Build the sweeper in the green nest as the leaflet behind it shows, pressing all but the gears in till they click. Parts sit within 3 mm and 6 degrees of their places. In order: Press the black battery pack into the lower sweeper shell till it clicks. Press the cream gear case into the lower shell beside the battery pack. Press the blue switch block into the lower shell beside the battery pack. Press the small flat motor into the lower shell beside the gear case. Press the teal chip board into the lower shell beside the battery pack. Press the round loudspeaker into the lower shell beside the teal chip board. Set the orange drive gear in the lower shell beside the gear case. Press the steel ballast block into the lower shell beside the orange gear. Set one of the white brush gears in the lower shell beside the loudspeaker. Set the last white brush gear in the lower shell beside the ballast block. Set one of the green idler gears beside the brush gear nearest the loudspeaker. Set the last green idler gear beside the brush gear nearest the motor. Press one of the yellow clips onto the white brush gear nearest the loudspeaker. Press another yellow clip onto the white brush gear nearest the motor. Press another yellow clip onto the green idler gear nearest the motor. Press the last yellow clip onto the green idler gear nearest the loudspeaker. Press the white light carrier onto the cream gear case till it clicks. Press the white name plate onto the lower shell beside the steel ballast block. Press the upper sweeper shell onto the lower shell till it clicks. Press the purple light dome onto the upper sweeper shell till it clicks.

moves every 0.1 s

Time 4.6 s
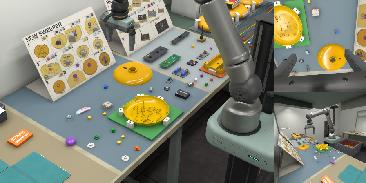C535 R484713641500600500421500561110e559633594

hold
B505500500
B518500500
B533500500
B546500500
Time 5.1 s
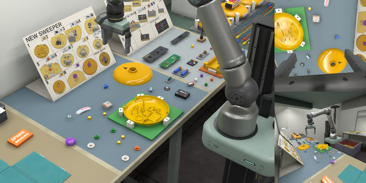C535 R479713633500600500421500561110e555633588

B551501500
B550501500
B542500500
B528500500
hold
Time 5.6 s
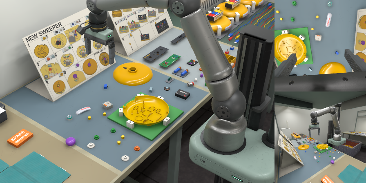C535 R465713615500600500421500561110e540633569

B500500493
B498500479
B499500465
B500500452
B500500442
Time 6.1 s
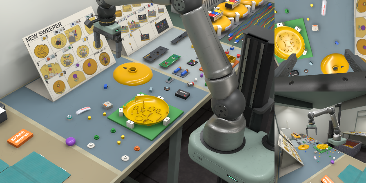C535 R474713630500600500429500570110e542633574

B500500434
B501500430
B501500428
B500500430
B500500435
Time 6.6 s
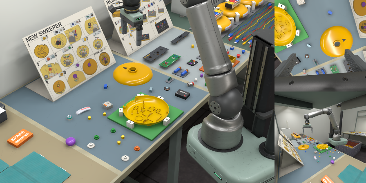C535 R498713658500600500450500586110e549633585

B500500442
B500500453
B500500466
B500500479
hold
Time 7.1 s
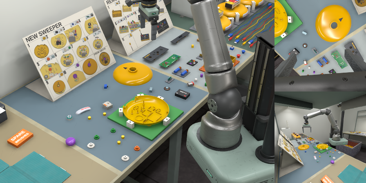C535 R513713669500600500462500592110e554633591

hold
hold
hold
hold
hold
R502504499500502500500
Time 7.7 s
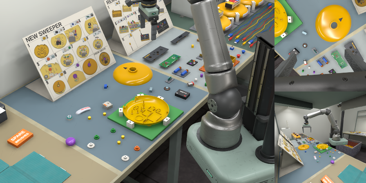C535 R513713669500600500462500593110e554633591

R507512497500506500500
R513521495500511500500
R520530491500517500500e509497498
R525537486500521500500e512496498
R529541481500523500500e512495496
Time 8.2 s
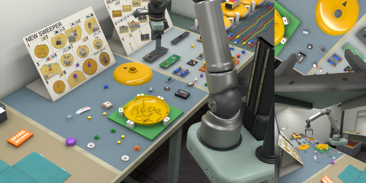C535 R523729664500600500491500600110e558632590

R531544475500525500500e512495495
R533544470500527500500e512495494
R532541467500526500500e511495494
R529537465500524500500e510496494
R526531466500522500500e509496494
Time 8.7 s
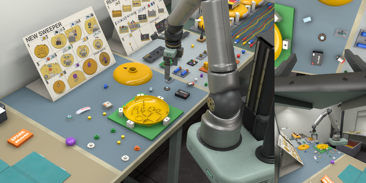C535 R541751647500600500538500592110e564629587

R522525469500518500500e507497496
R516518475499513500500e505498497
R510510484499509500500e503499498
R504504493e502499499
R501501498
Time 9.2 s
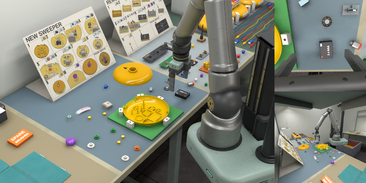C535 R547758637500600500555500584110e566628585

hold
hold
R506502502500500499460
R511506503500500499460
R513513503500500500460
R511520503501500500484
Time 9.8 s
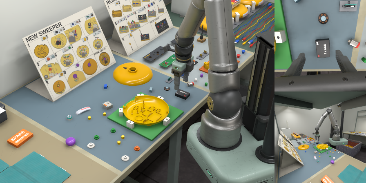C535 R551761639500600500555500584058e567629588

R507523502
R502522501500500500500
R500519500
R500515500
R500508500
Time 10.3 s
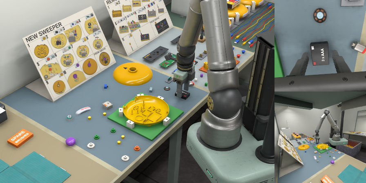C535 R553772639500600500555500584054e565634598

hold
hold
R500500500500500500460
R500500500500500500460
R500500500500500500461
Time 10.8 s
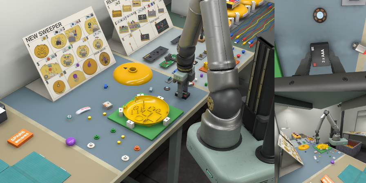C535 R553773639500600500555500584039e564634598

hold
R500499500
R500494500
R500486499500501500500
R497475496500504500500
R493469492500509500500
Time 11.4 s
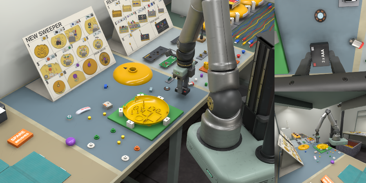C535 R552765638500600500558499581039e566631592

R486475483500519500500
R480487474500528500500
R477495470500532500500
R477499470500533500500
R477500471499533500500
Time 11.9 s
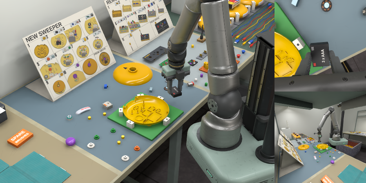C535 R541760623501600500592499539039e562626578

R477500471499533501500
R477500470500533501500
R476500470500534500500
R477500470500534500500
R477500471500533500500
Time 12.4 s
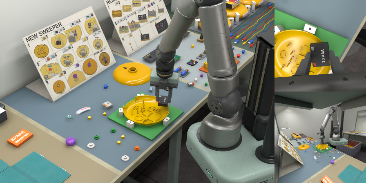C535 R528760607500600500597500476039e558624569

R478501471500532500500
R479502473500530500500
R485505481500522501500e494501497
R491506489500513501500
R497504496499506500500
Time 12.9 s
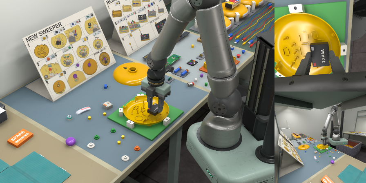C535 R520762596500600500580500440039e554625565

R499501498
R500500500
hold
R500501500
R500505500
R500509501501499501500
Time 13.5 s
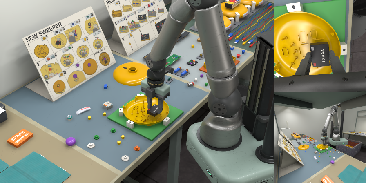C535 R520762596501600500580499439039e553625566

R500511501
R500512500
R500513500
R500512500
R500510500
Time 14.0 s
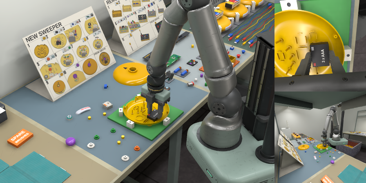C535 R520769596500600500580500440039e547628569

R499511500
hold
R499511500500500500500
R499508500
R499506500
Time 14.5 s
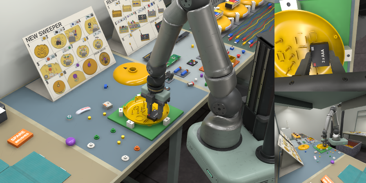C535 R520769596500600501580500440039e547628569

R499504500
R499501500
hold
R500501500
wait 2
R500501500500500500510
R500501500500500500504
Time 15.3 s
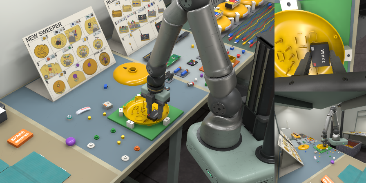C535 R520769596500600501580501440049e547628569

hold
hold
R500496500
R500490500
R493484503
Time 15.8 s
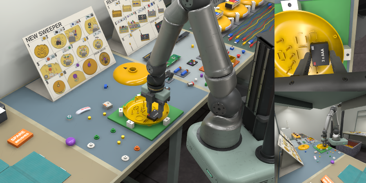C535 R520767596500600500580500440043e548627568

R482478508500501500500
R470481513500503500500
R459490518500505500500
R453499521500505499500
R451501522500505500500
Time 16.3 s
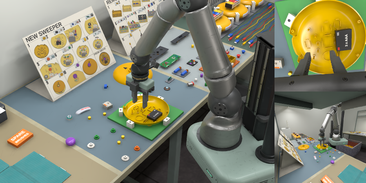C535 R502760603500600501576500435043e543629568

R451500522500505501500
R451500522500505500500e472518514
R453501520500505500500
R457503519500504501500
R466506515500503501500
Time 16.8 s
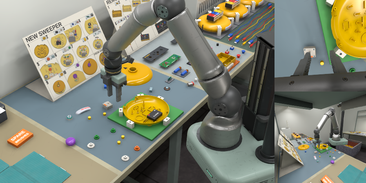C535 R476761614500600500570500429043e527639574

R479509509
R491507504
R497503501
hold
R500500500500501500500
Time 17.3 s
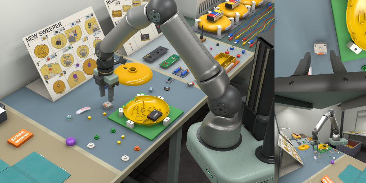C535 R470763617500600500569500428043e522643576

hold
hold
R501505500500500500503
R501511501500501500500
R501516501
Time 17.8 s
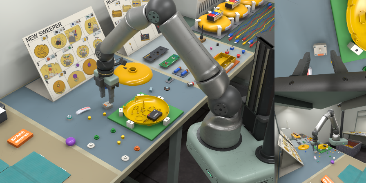C535 R470766617500600500568500426046e521644576

R501518500
R501516500
R500513500
R500507500
R500502500
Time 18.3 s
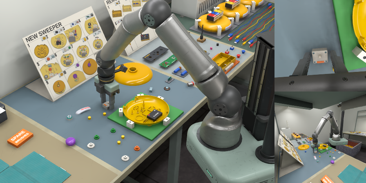C535 R471773617500600500568500426046e518648578

hold
hold
R500500500500501500460
R500500500500501500460
R500500500500500500460
hold
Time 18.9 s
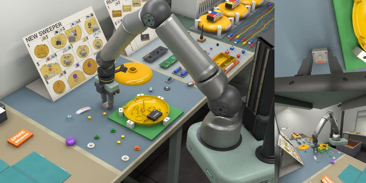C535 R471773617500600500567500426033e518648578

R500496500
R500490500
R502480499501497500500
R507470497500491500500
R515471494500483500500
